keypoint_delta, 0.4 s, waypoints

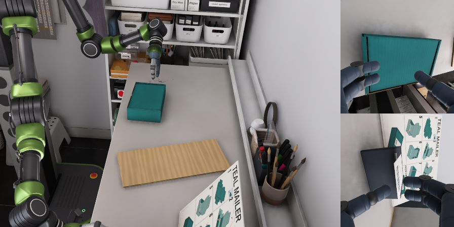R -126 847 531, 99 14 -7, 14 -99 -1, 19, tips 0 -18 129, 12 17 130, -12 18 130. L -40 791 1361, -1 93 -38, -9 -38 -92, 54, tips 0 36 134, 12 -35 134, -12 -35 135. Base. Camera 923, 3 59 81, 100 -5 0

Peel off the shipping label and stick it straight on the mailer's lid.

R526502498500495500499506500t500503499i500497499m500497499 L500500500501502504500499496t500500500i500500500m500500500 B500500500
